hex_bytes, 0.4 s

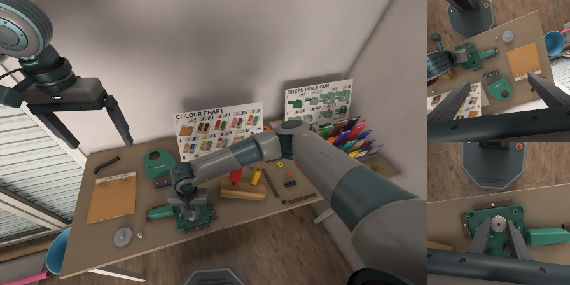R -85 713 242, 0 100 -8, -100 0 0, 34. L -289 343 298, 0 100 0, -100 0 -6, 128. Base. Camera 769, 0 76 65, 100 0 0

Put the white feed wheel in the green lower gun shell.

81280E84281F804802CF6800800800800800800000800800800
